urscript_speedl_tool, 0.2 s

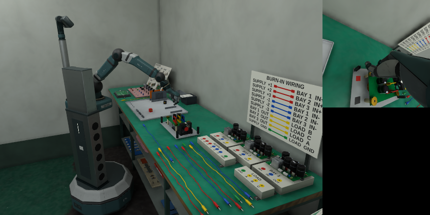R 85 584 1725, -4 100 -1, 96 4 -26, 0, tips 52 56 112, 21 44 118, 6 35 74. Base. Camera 1527, -1 33 94, 100 3 0

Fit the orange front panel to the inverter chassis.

speedl(in_tool([0.204, -0.112, 0.007, 0.26, 0.07, -0.21]), a=5)
rq_move(255)
set_thumb([0.000, 0.000, 0.000])
set_index([0.000, 0.000, 0.000])
set_middle([0.000, 0.000, 0.000])
set_base([0.000, 0.000, 0.00])
